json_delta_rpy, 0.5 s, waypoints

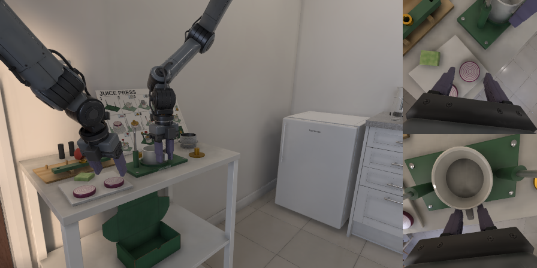R 189 -3 48, 1 0 -100, 0 -100 0, 35. L 173 204 62, 24 -35 -90, -82 -57 0, 67. Base. Camera -475 495 334, 68 -70 -24, -72 -70 1

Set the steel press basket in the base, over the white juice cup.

{"right": {"position": {"x": -1.6, "y": -2.4, "z": 31.1}}, "left": {"position": {"x": 0.0, "y": 0.1, "z": 0.0}}, "base": {"forward": 0.0, "left": -0.1, "turn_left": 0.0}}
